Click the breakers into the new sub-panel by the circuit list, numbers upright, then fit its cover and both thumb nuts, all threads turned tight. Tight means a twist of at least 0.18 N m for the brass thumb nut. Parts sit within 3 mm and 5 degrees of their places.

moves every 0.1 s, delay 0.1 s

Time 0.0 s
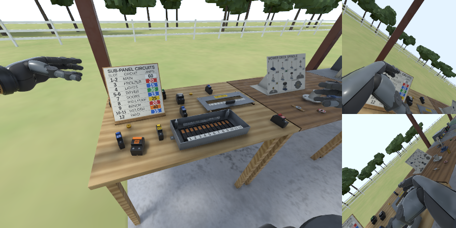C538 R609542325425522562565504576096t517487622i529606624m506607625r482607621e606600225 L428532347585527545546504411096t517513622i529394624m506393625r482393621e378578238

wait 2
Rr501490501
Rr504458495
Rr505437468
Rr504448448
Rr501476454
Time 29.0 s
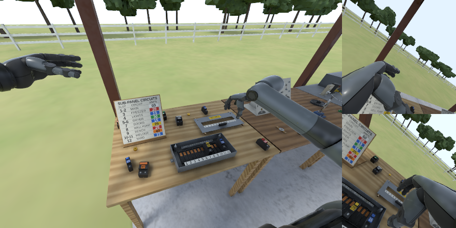C538 R586601385501600500473500596069t517504624i527589625m506589625r487540566e618570277 L428530347585527545546504411096t517513622i529394624m506393625r482393621e378576238

R500481500e500481500 L500481499e500481500
R500481500e500481500 L500481499e500482500
R500483499e500482500 L500483500e501483500
R500486499e500483499 L500486500e501484498
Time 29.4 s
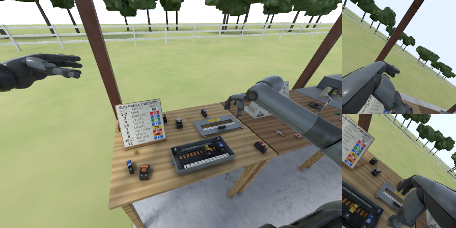C538 R586601385501600500473500596069t517504624i527589625m506589625r487540566e618571277 L428531347585527545546504411096t517513622i529394624m506393625r482393621e378577238

R500491500e500488500 L500491500e500489498
R500496500 L500496500e500495499
hold
hold
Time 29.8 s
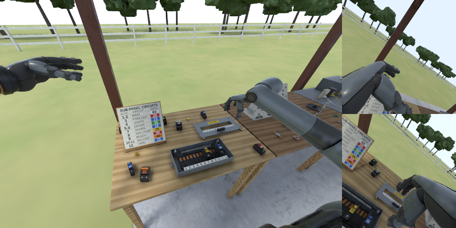C537 R586602385501600500473500596069t517504624i527589625m506589625r487540566e618570277 L428533347585527545546504411096t517513622i529394624m506393625r482393621e378578238

hold
hold
R492501497503500499500
R481504494507500499500
R469508491511499499500
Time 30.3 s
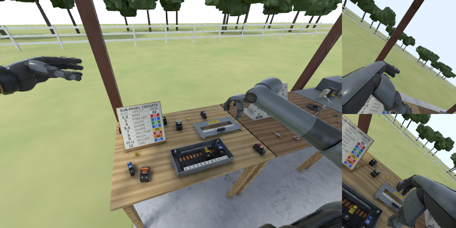C538 R583603384502600503473497596069t517504624i527589625m506589625r487540566e619572275 L428532347585527545546504411096t517513622i529394624m506393625r482393621e378577238

R460510489514498499500
R454512487515498500500
R451513486513498501500
R450515487510498501500
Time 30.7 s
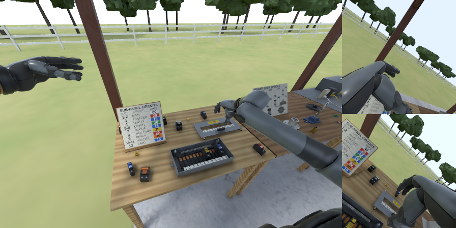C538 R566607380502597523470478593069t517504624i527590625m506589625r487540566e617582270 L428532347585527545546504411096t517513622i529394624m506393625r482393621e378577238

R451516489508497501500
R452517490505497502500
R453518489502497503500
R453518489500497503500
